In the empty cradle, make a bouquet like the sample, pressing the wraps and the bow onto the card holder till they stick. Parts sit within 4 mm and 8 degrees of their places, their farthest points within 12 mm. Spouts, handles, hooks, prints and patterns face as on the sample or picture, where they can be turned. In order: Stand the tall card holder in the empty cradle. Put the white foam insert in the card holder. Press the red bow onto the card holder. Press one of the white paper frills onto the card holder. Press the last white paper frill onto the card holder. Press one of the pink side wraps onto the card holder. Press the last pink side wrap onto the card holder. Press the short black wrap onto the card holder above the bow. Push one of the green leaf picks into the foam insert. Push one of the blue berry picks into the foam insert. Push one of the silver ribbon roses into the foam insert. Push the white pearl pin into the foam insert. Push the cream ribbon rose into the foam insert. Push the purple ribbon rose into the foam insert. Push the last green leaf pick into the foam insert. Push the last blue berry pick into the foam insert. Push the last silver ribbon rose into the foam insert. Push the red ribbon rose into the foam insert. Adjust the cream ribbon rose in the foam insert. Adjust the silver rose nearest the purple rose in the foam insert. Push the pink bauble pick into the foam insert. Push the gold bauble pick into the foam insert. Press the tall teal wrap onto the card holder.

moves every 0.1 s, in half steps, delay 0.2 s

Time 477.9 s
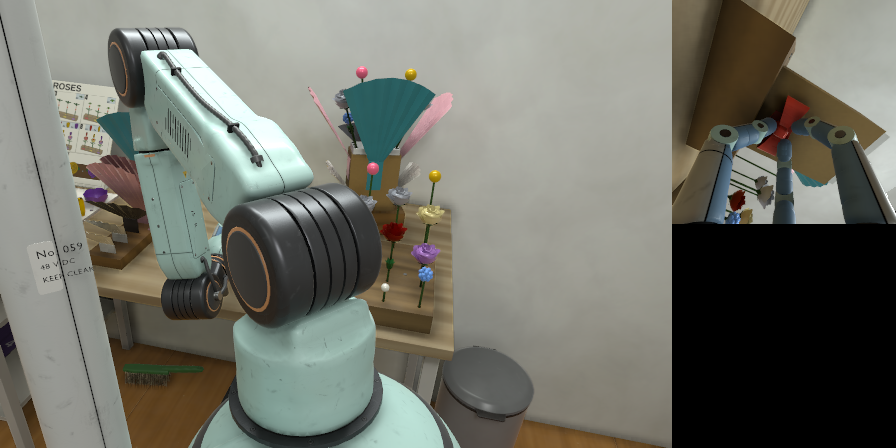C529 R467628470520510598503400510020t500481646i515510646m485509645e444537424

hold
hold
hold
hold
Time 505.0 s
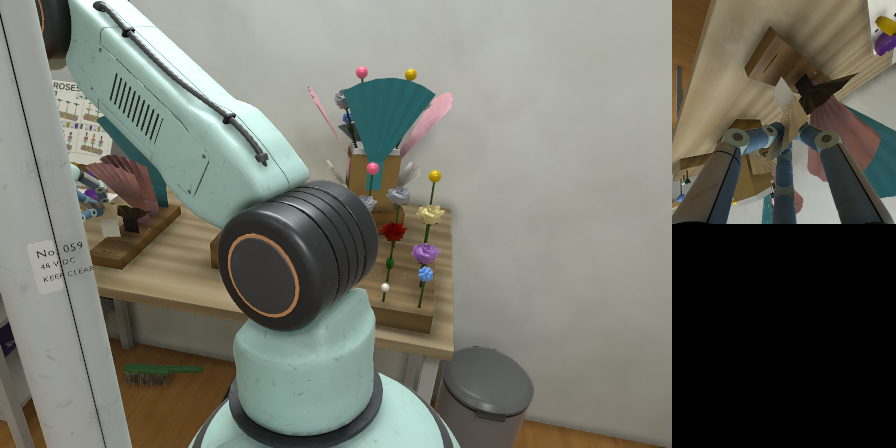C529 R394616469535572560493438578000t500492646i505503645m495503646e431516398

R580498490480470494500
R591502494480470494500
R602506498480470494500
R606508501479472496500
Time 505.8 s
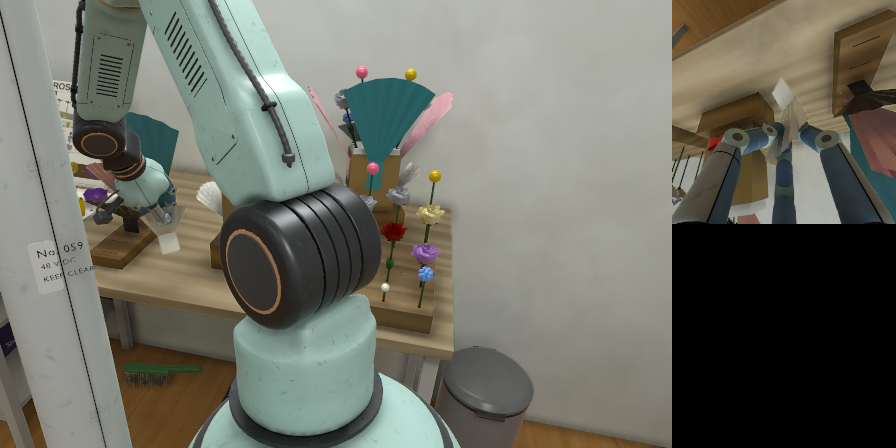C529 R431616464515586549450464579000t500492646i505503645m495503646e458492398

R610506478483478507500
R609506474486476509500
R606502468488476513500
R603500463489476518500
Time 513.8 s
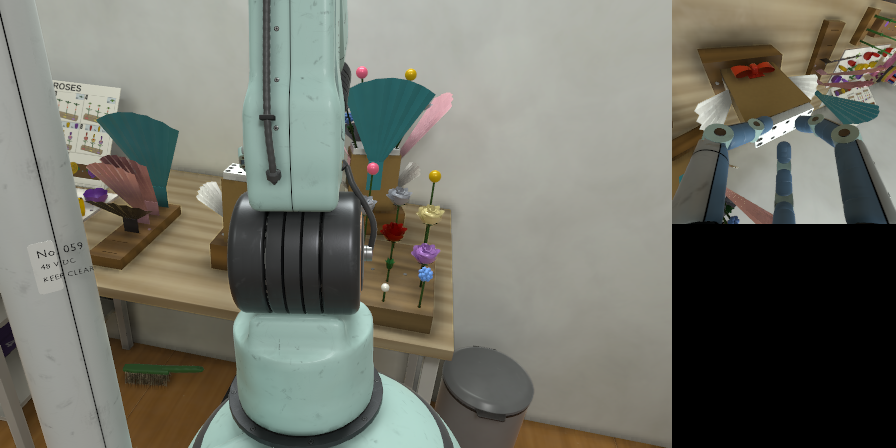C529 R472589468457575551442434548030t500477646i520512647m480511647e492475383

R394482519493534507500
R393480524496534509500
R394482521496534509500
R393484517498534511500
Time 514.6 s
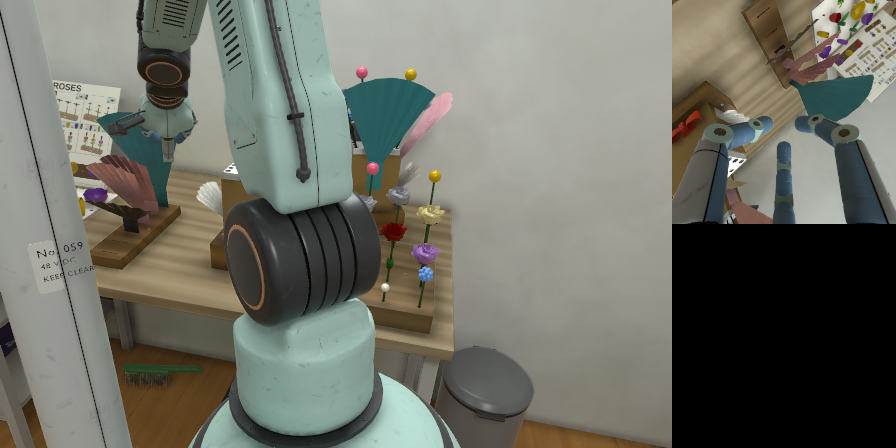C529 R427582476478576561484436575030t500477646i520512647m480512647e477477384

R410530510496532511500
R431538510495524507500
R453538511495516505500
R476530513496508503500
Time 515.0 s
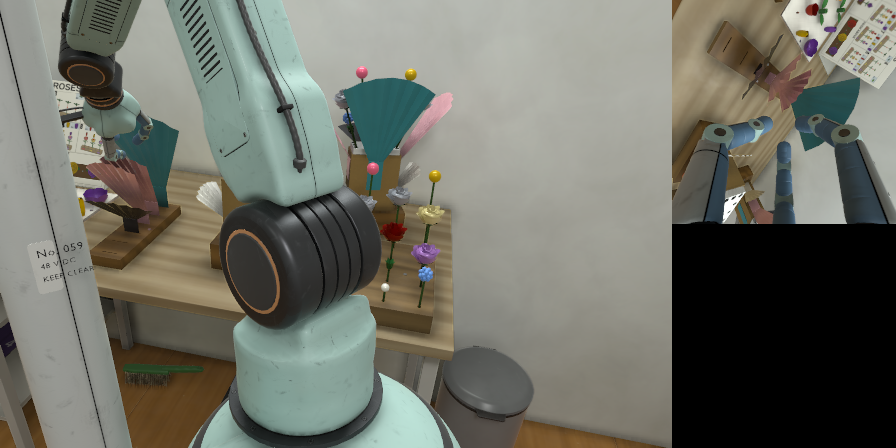C529 R405586478488576564509437577030t500477646i520512647m480512647e463485391

R488522511498504502500
R495512507
R496506503
hold
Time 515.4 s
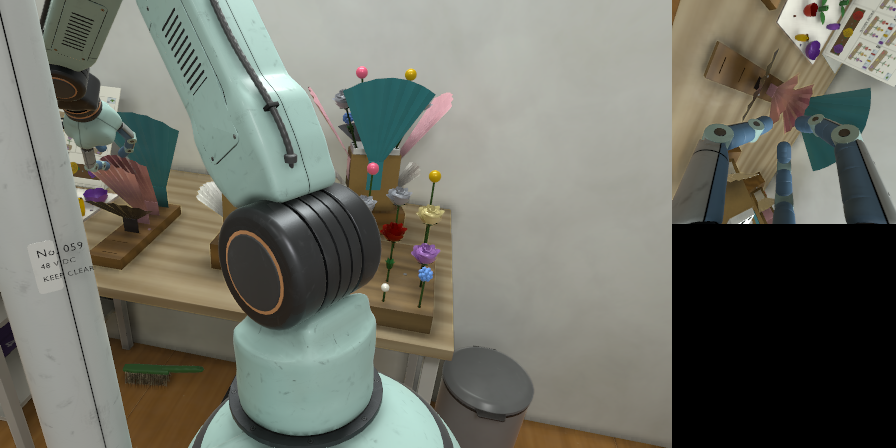C529 R398593481492578562517440578030t500477646i520512647m480512647e455492396

hold
hold
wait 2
R499508506
R499518515
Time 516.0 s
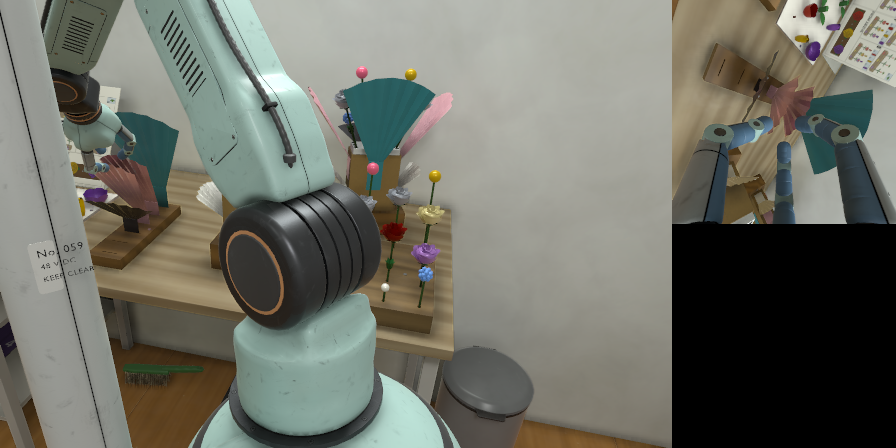C529 R398594481492578562517440578030t500477646i520512647m480512647e455492396

R497532523
R494544532500502500500
R493550536
R493550536502500500500
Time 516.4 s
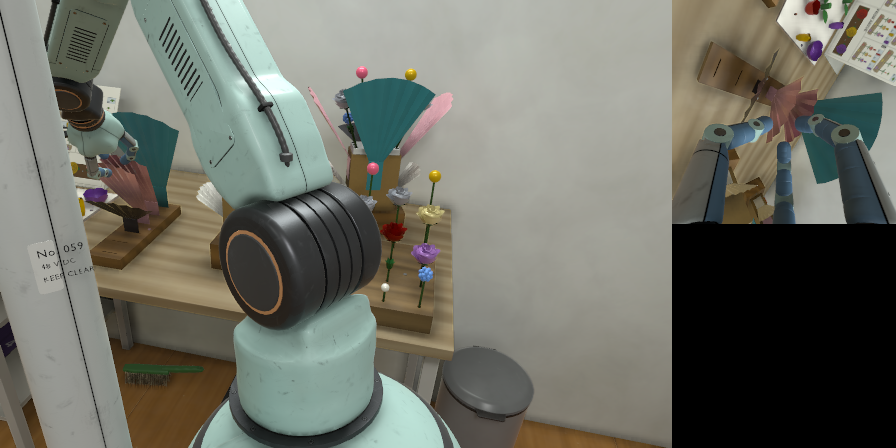C529 R397597484492578562517440578030t500477646i520512647m480512647e453495399

R494546532
R495538527
R496528519
R496518509
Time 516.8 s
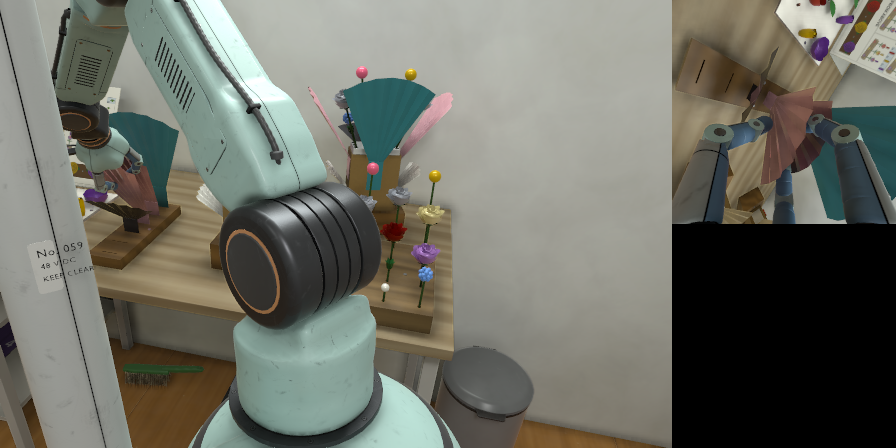C529 R396609492493578563518439577030t500477646i520512647m480512647e449504405

R498508502
hold
hold
Rt500505500i496497500m505497500
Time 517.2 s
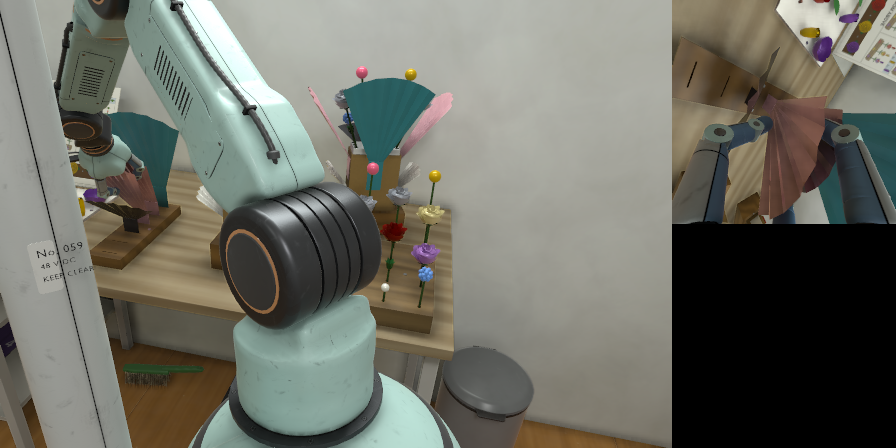C529 R395613494492577563518439577030t500477646i520512647m480512647e447508408

hold
Ri495497500m505497499
Rt500505500i495497500m506497499
Ri495497500m505497500
Rt500505500i495497500
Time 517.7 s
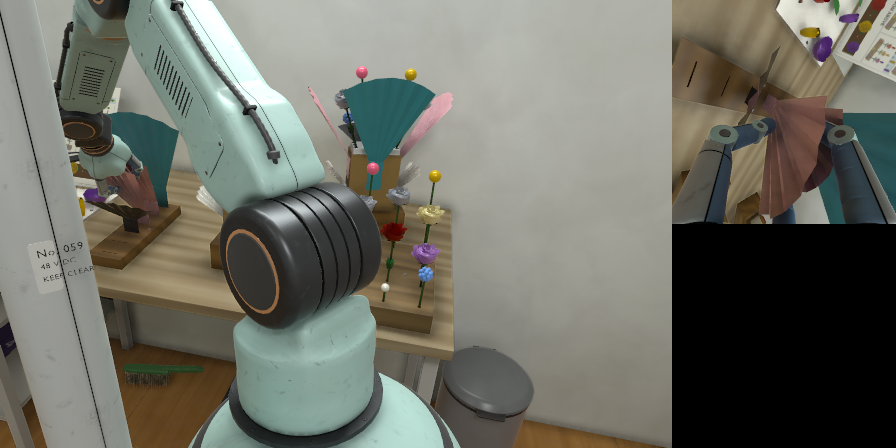C529 R395613494492577563518439577021t500481646i516509647m484509647e447508408

Rt500505500i495497500m504497500
Rt500505500i495497500m505497500
Rt500505500i495497500m505497500
Rt500499500i494497500m505497500
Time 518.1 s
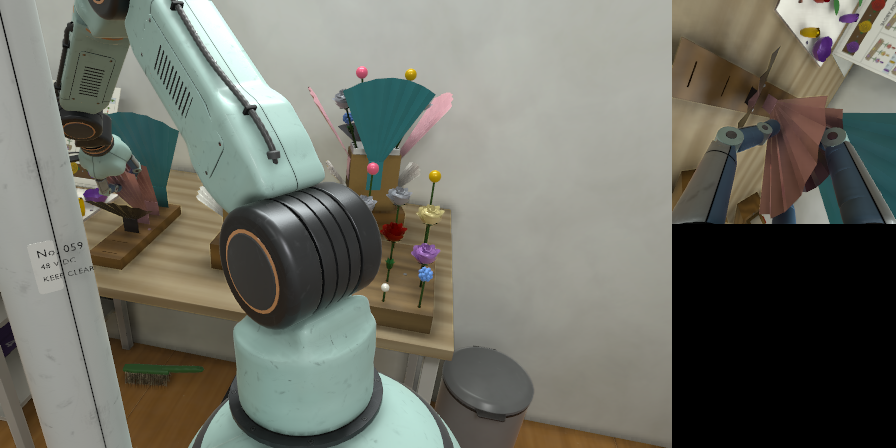C529 R395613494492577563518439577009t500487646i511506647m489506647e447507408

Rt500502499i497498498m503498498
Rt500506497i494496495m506496495
Rt500510495i490494492m510494492
Ri490494493m511494493
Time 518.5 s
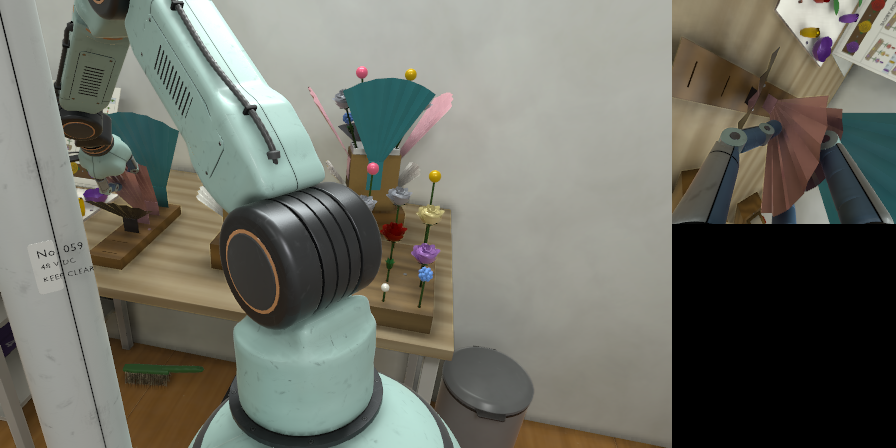C529 R395612494492577563518439577002t500488647i507504648m493504648e447507408

hold
Ri490494494
hold
hold
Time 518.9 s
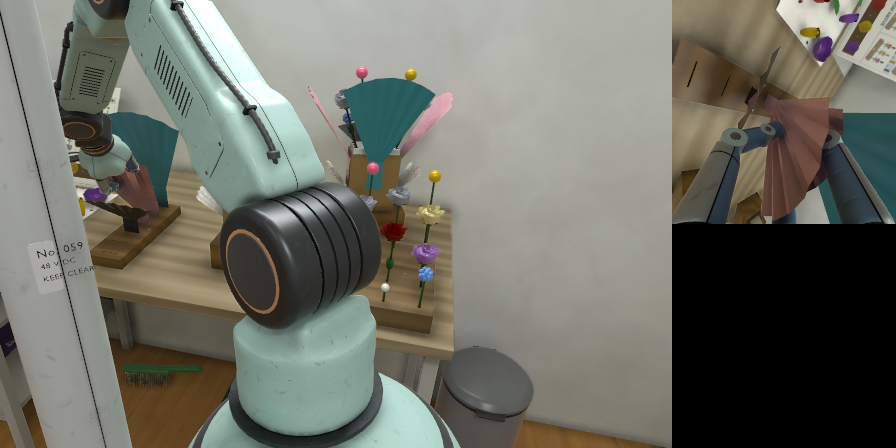C529 R395613494492577563518439577000t500490646i506504646m494504646e447507408

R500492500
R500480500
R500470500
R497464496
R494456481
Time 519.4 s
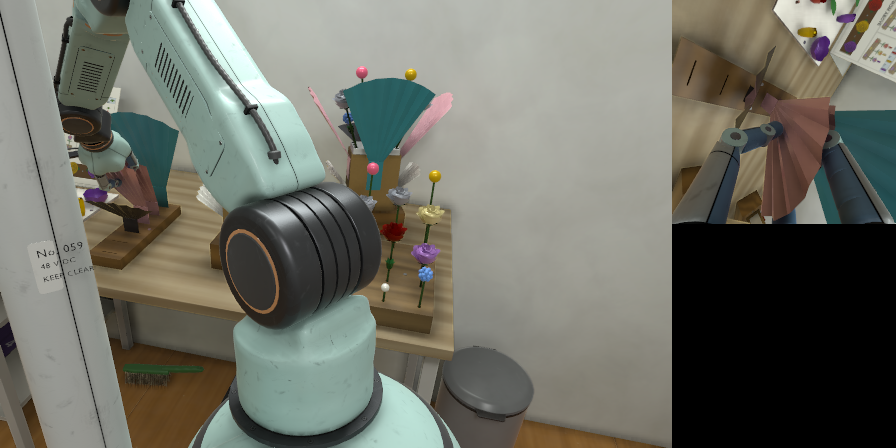C529 R395610494492577563518439577000t500490646i506504646m494504646e448506407

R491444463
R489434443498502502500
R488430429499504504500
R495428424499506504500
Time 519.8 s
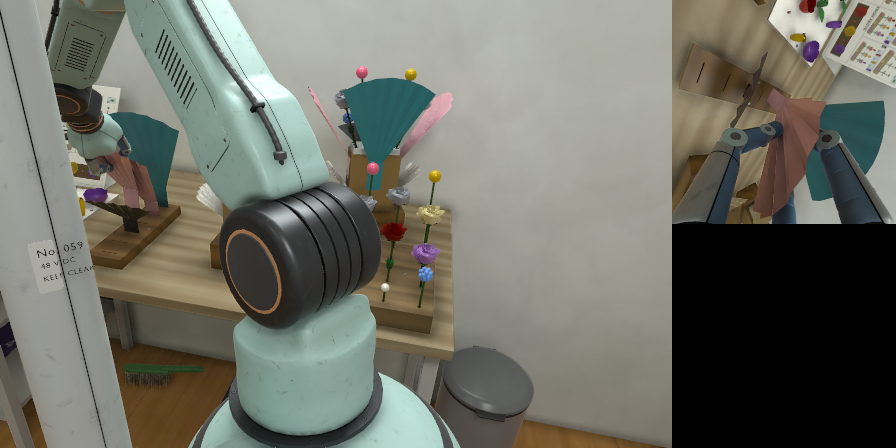C529 R394601490492577563518439577000t500490646i506504646m494504646e450500403

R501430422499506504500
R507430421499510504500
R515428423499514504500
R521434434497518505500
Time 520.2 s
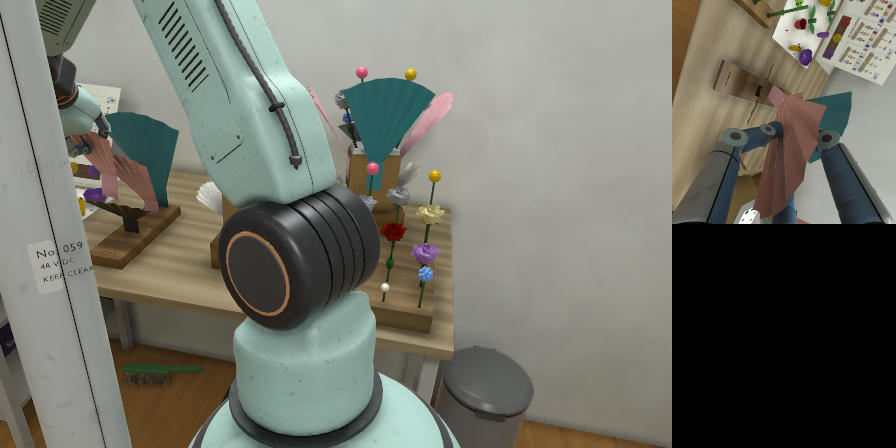C529 R393585474492577563523440577000t500490646i506504646m494504646e456489391

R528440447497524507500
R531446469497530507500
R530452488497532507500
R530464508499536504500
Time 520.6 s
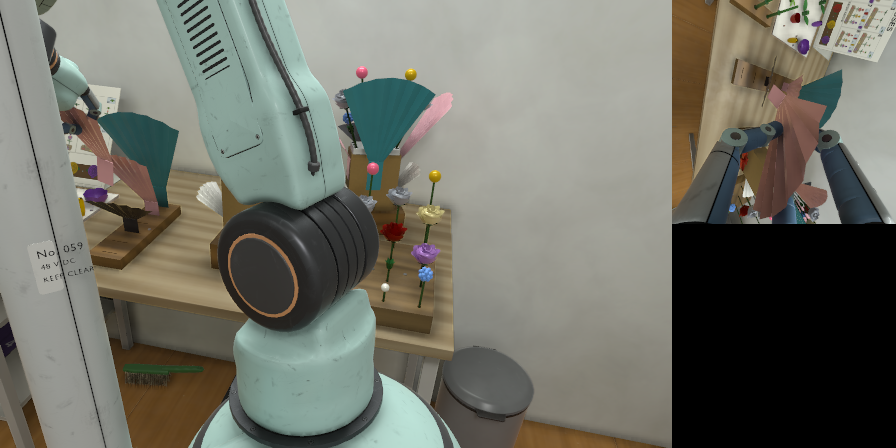C529 R398569458498577563538442572000t500490646i506504646m494504646e465480380

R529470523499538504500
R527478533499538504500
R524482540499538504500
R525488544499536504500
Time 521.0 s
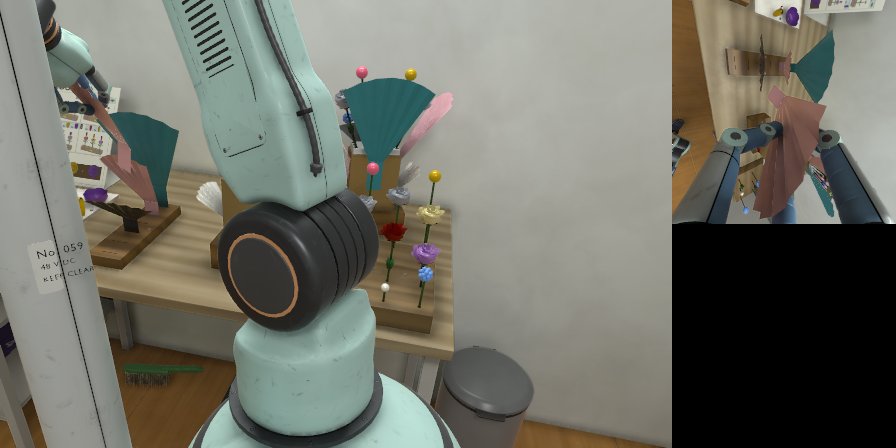C529 R405561461511578561558445560000t500490646i506504646m494504646e467479379

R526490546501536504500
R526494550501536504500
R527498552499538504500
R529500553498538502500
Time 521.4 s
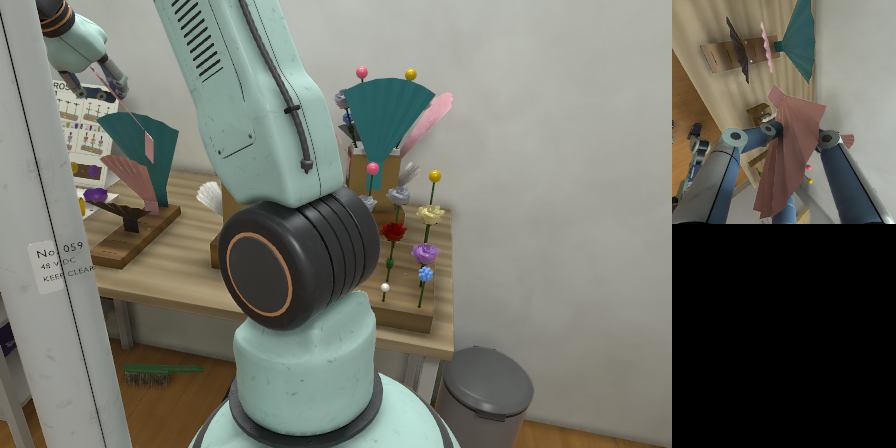C529 R410558469523579556573448544000t500490646i506504646m494504646e463482384

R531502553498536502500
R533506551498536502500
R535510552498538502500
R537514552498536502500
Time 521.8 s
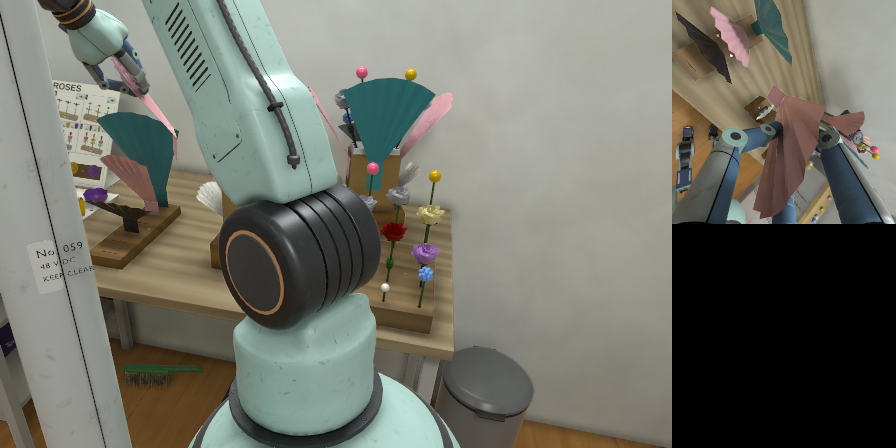C529 R418558481537581545585451520000t500490646i506504646m494504646e458489393

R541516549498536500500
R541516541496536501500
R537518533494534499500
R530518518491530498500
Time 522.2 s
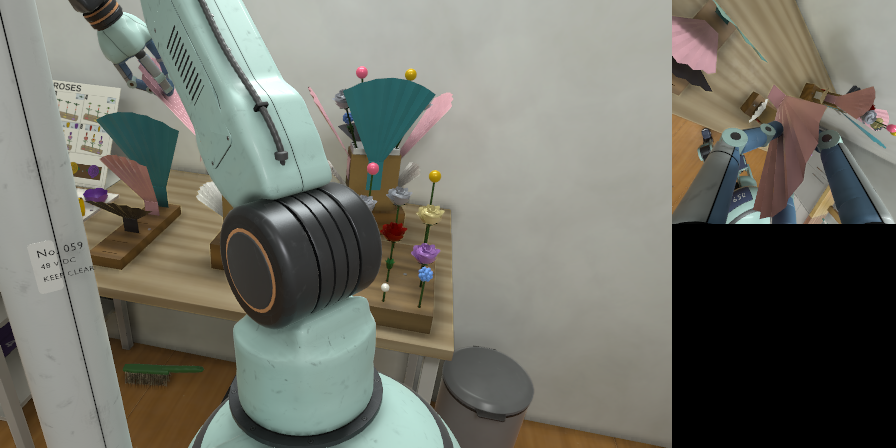C529 R427561491547583532588452496000t500490646i506504646m494504646e454499405

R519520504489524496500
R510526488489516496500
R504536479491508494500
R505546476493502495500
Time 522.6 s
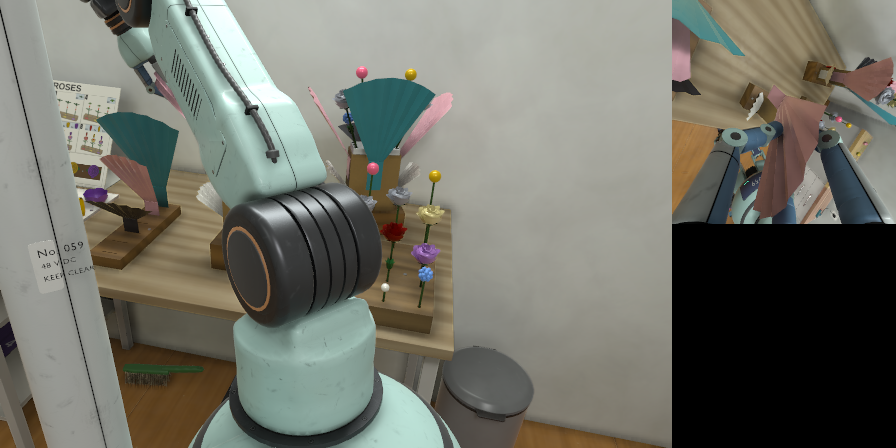C529 R433566494553583515584450482000t500490646i506504646m494504646e452510414

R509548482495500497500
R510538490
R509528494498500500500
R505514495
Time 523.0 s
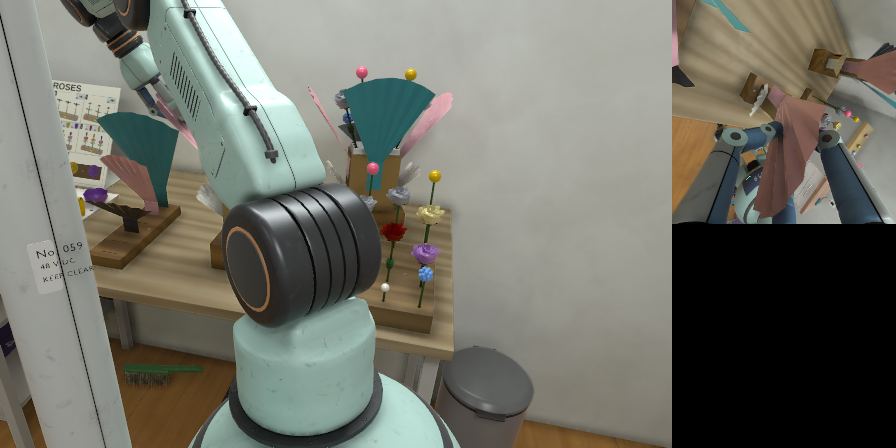C529 R434575489556582510582446482000t500490646i506504646m494504646e451511415

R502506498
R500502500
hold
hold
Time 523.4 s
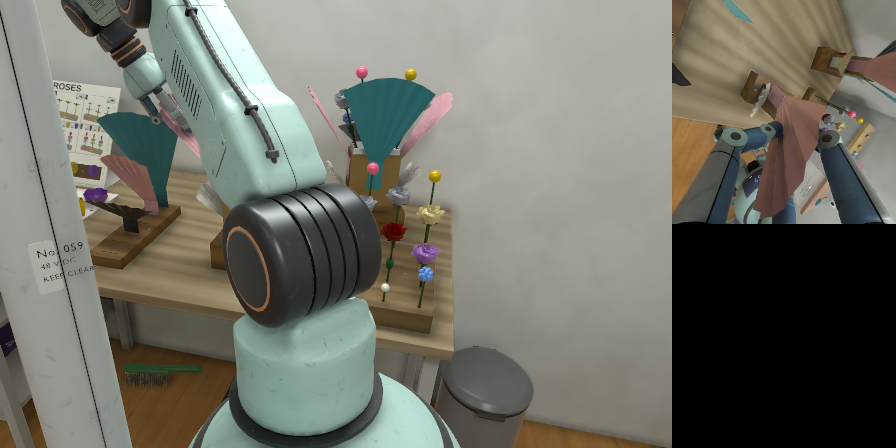C529 R435578489556582510583446483000t500490646i506504646m494504646e452510415

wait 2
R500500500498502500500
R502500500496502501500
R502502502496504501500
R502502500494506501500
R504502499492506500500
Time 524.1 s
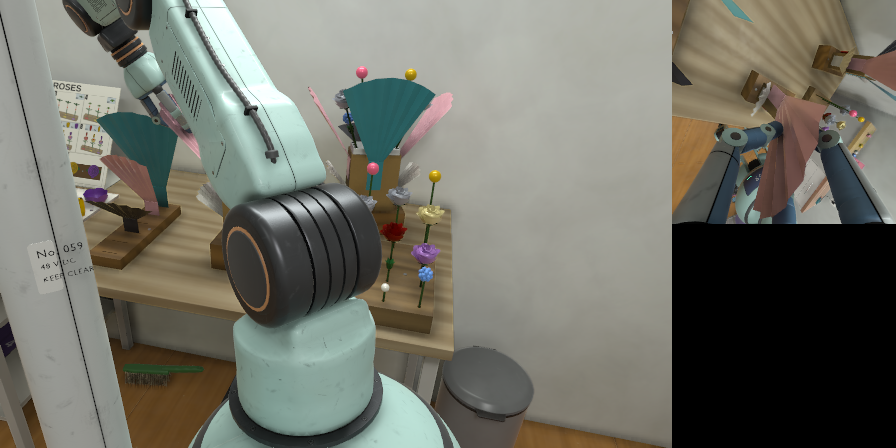C529 R435578489555583508583446482000t500490646i506504646m494504646e452511415

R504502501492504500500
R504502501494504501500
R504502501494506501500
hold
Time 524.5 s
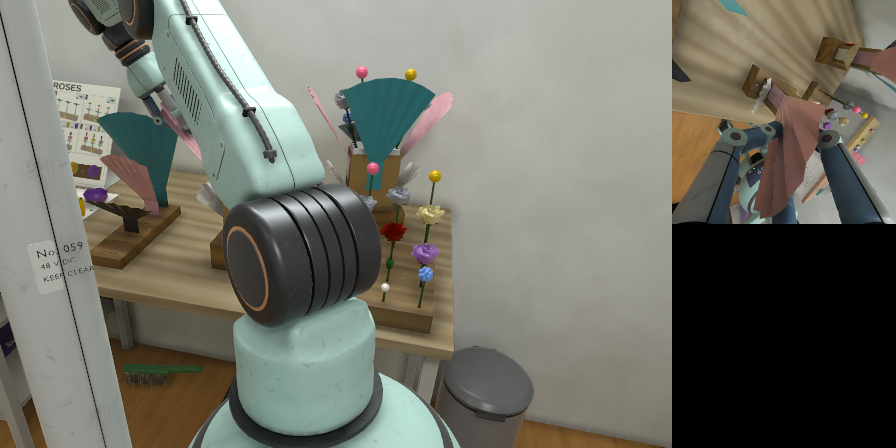C529 R436578489555583502582446482000t500490646i506504646m494504646e452514418

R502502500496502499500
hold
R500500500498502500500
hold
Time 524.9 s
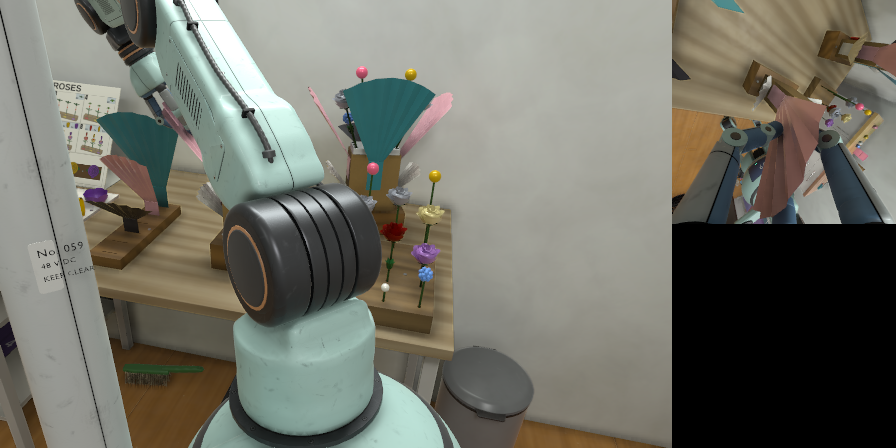C529 R437579488555583497582445482000t500490646i506504646m494504646e452517420

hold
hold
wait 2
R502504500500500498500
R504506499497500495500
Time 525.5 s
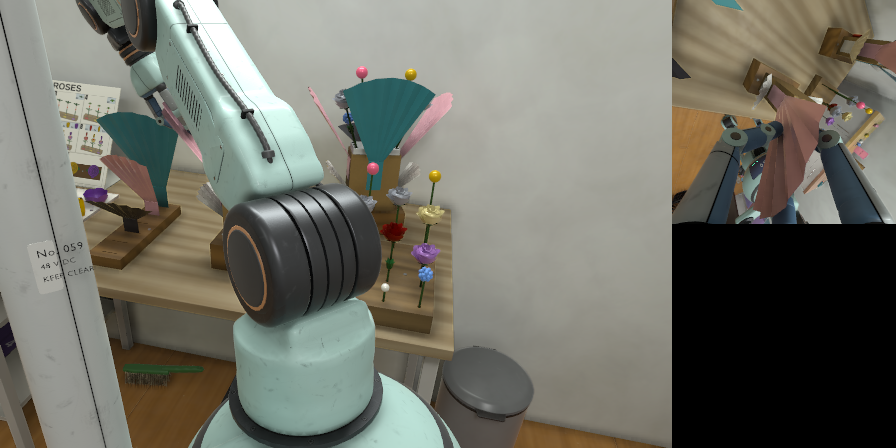C529 R437579488555583496582445481000t500490646i506504646m494504646e452518420

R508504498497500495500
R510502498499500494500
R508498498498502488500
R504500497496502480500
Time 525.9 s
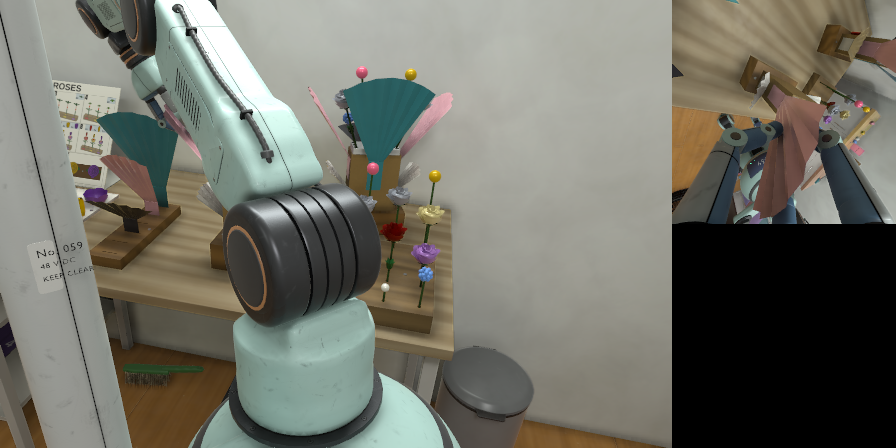C529 R438580488558582494580443482000t500490646i506504646m494504646e451519421

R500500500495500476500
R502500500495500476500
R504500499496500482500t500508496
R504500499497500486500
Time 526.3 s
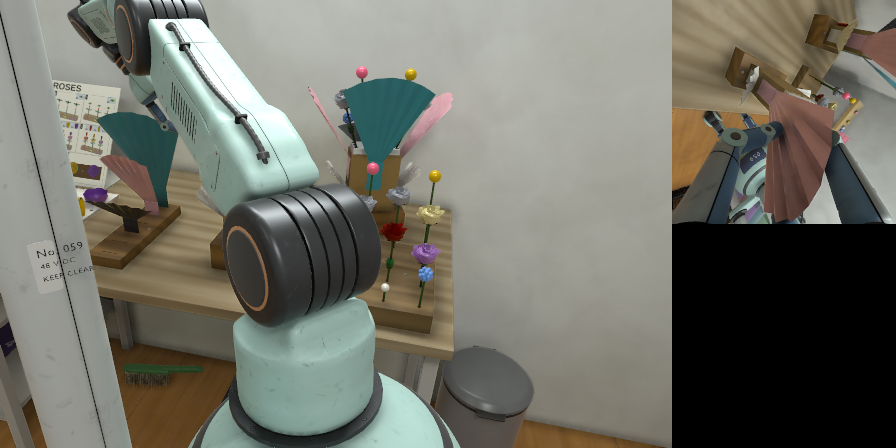C529 R439579488568573492571431484000t500490646i506504646m494504646e448526423

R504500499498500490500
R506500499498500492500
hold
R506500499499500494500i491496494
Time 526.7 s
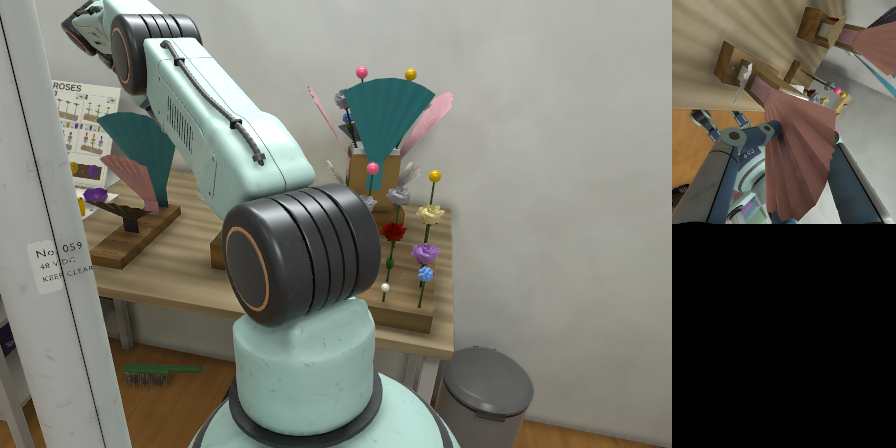C529 R439579488573567491566426484000t500488647i506503646m494503646e445533424

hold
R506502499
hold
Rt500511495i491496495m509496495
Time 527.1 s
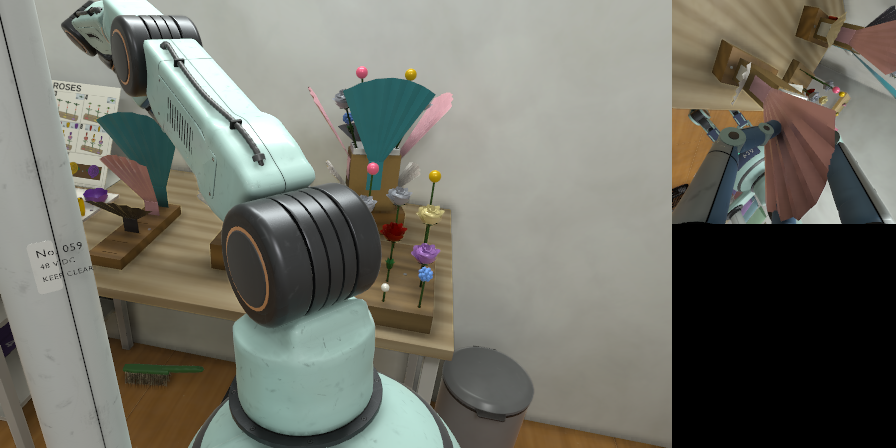C529 R439578488574567491565426484001t500488647i506503645m494503646e445533424

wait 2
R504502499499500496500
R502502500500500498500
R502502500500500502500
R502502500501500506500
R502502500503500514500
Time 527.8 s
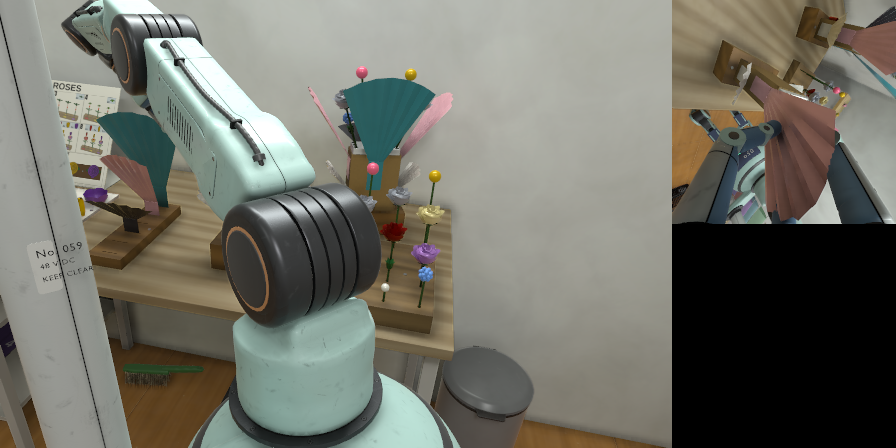C529 R439579488573567491566426484001t500488647i506503645m494503646e445533424

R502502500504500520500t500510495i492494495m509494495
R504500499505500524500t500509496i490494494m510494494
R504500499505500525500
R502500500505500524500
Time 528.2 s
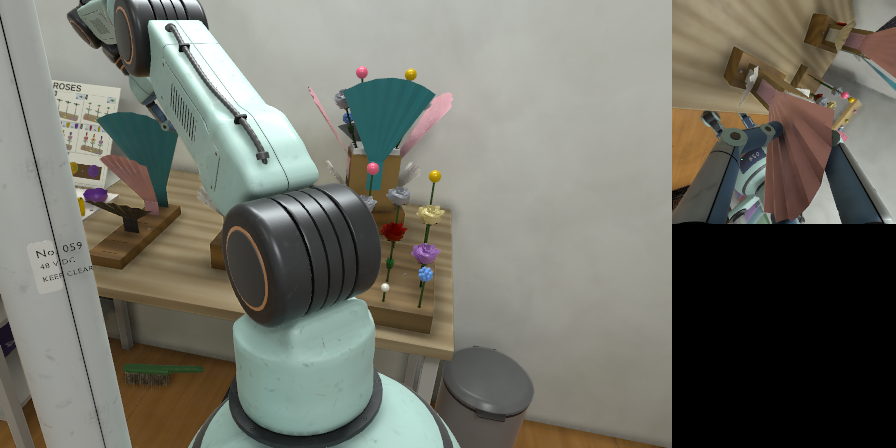C529 R439579488566575492573434483000t500490646i506504646m494504646e448525422

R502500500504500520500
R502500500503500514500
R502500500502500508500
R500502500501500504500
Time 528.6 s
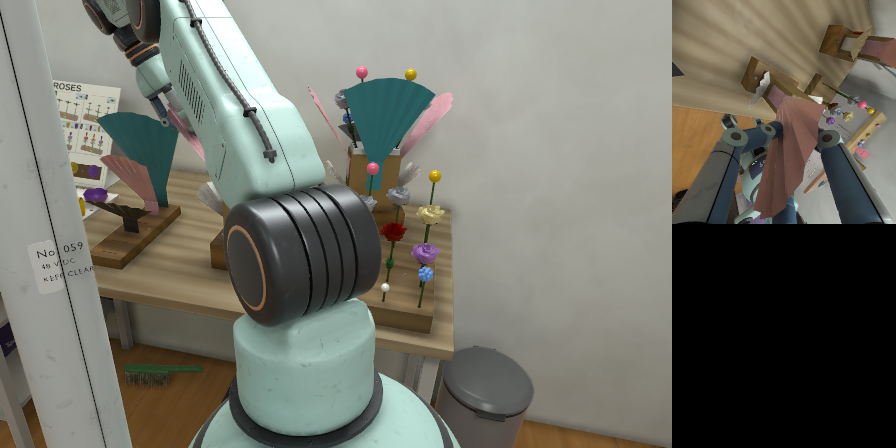C529 R439579488554584495582446481000t500490646i506504646m494504646e454514419

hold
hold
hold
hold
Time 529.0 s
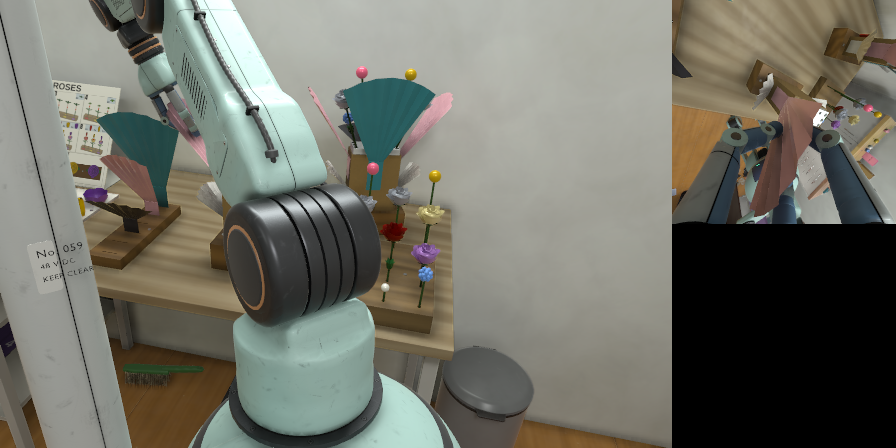C529 R439579488549587496585451480000t500490646i506504646m495504646e455512418

R500500500500500498500t500504498i495497497m505497497
R500500500499500494500t500501500i499500500m501500500
R500500500498500490500t500498500i502501500m498501500
R500502500498500490500t500496500i503502500m496502500
R500502502t500492500i507504500m492504500
Ri507504500m490505500
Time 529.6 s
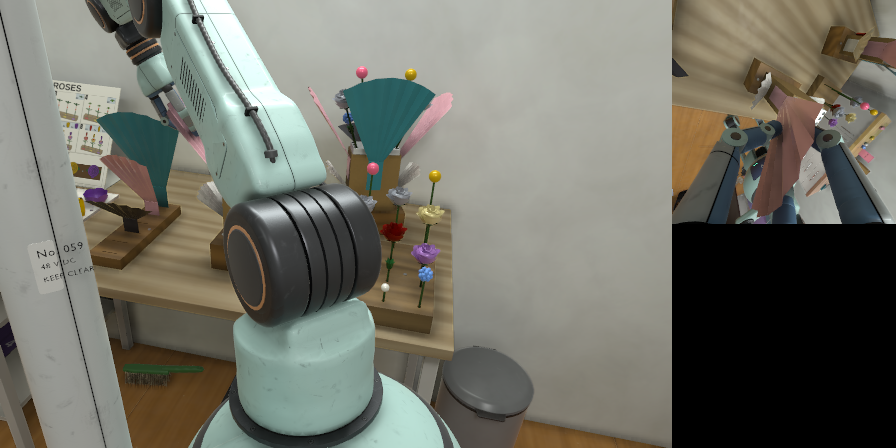C529 R439579488553585495583447481002t500489647i507504646m494504646e454514419

R502498500t500497500m490505501
R504498499m492505501
Rm496503502
Rm501500501
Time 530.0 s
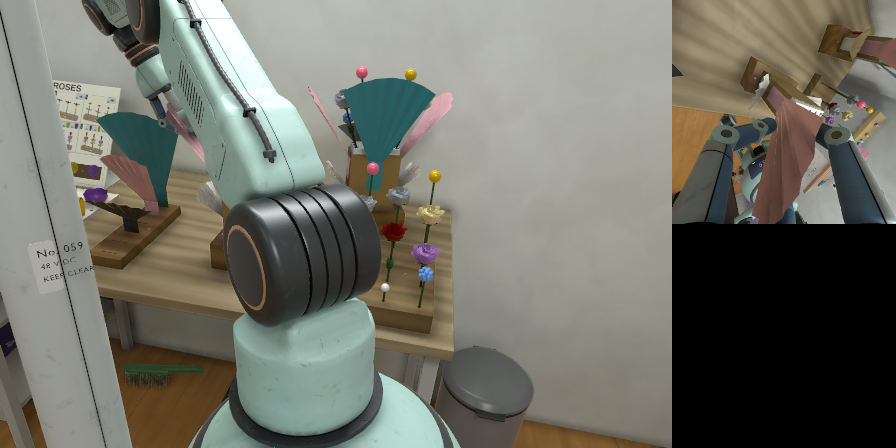C529 R439579488555584495582445481017t500481647i514508646m486508645e453515420

hold
hold
hold
R493490497502498500500t500495500i505503501m497502500
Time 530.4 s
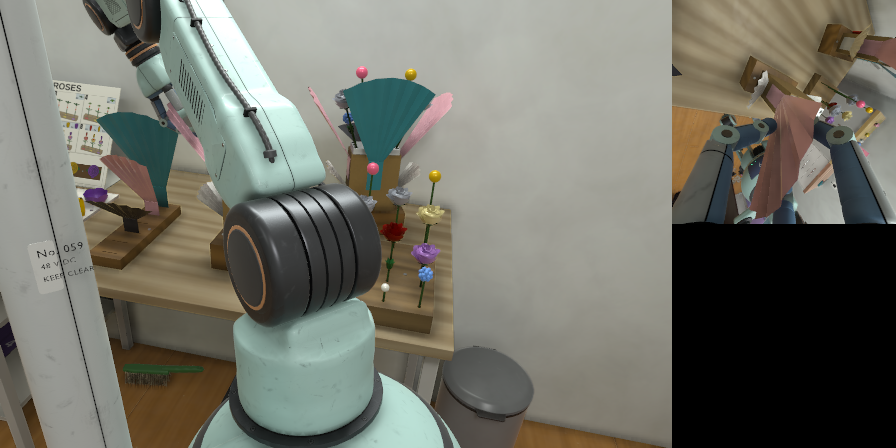C529 R440579488555584495582445481020t500482647i515509646m483510647e453515419

R485476495504496499500
R469456490510492498500
R456440484516490497500i502501500
R451432481518490496500
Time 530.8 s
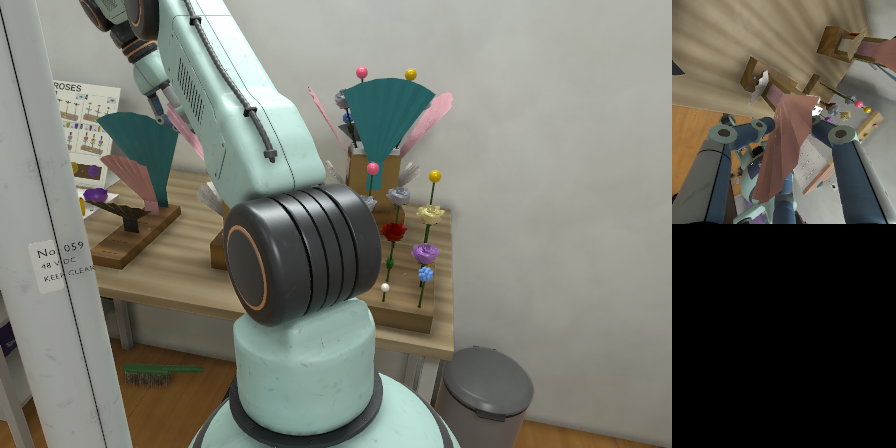C529 R438577487555584497582446481026t500478647i518511647m482511647e453514418

R452434483518490496500
R459448490513490495500
R468468494505488497500
R472494502502482498500
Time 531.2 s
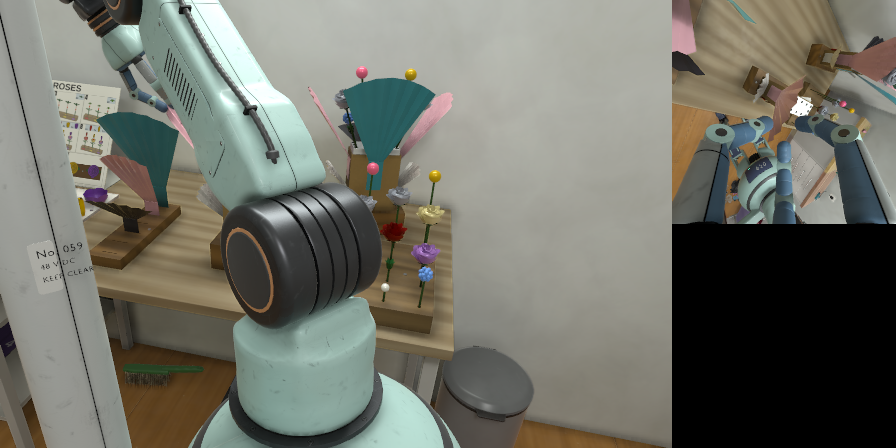C529 R428563484557582512582446481029t500477647i520512647m481511647e449509411

R475514507500476498500
R473534509499470496500
R471548510499466496500
R467558507497462496500
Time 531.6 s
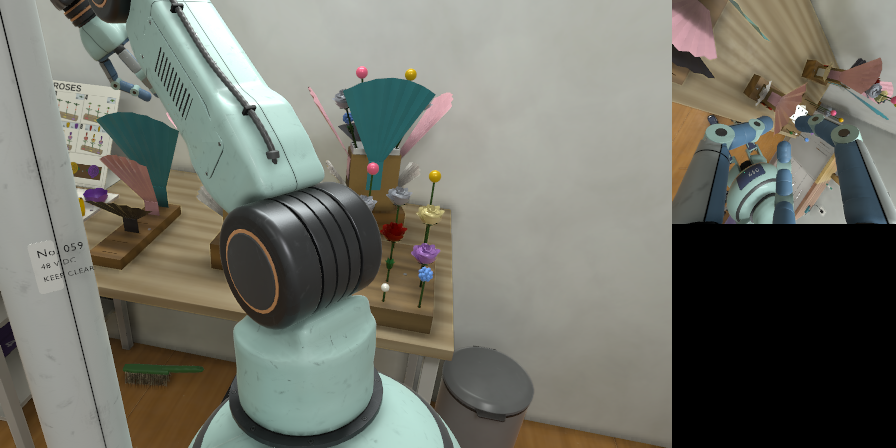C529 R422560485556580521583445491029t500477647i520512647m481511647e447508409

R462560506497462496500
R454562505497464496500
R450562506497464496500
R455554507498464498500
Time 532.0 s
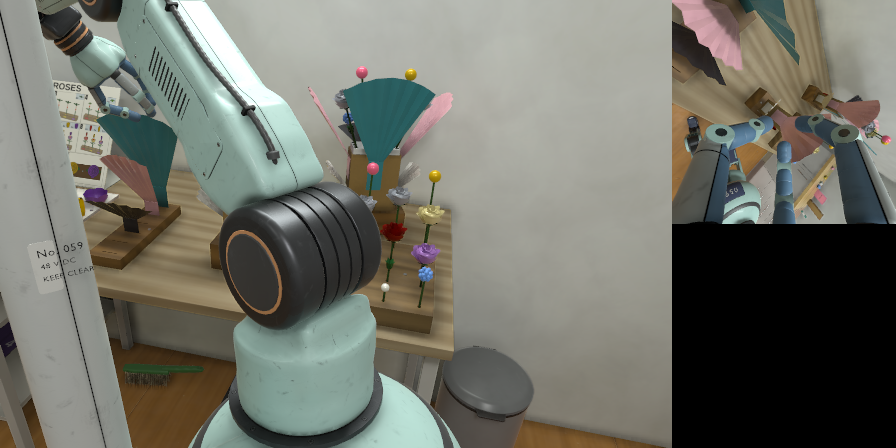C529 R414572487551579534580442514029t500477647i520512647m481511647e445508406

R461540508498462498500
R471530510496462499500
R480520510496464499500
R486514509497464496500
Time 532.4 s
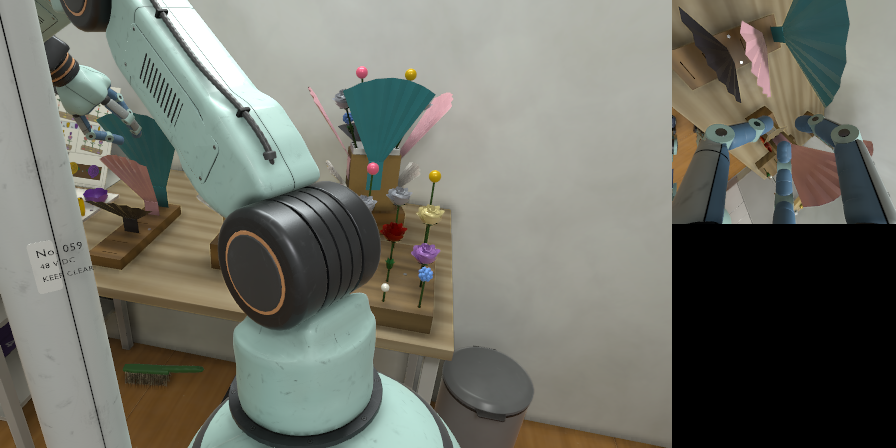C529 R404583489542578546572440536029t500477647i520512647m481511647e441511405

R487510507497464496500
R489508504497462496500
R493506504497464496500
R494506501499464496500
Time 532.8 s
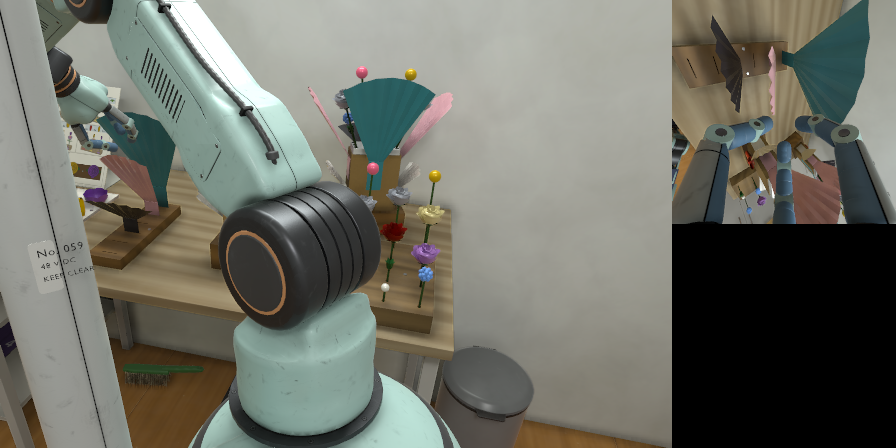C529 R400587491531579553557440556029t500477647i520512647m481511647e443508404

R496508499499464496500
R496508499497464496500
R496508499497466496500
R498510500500472498500
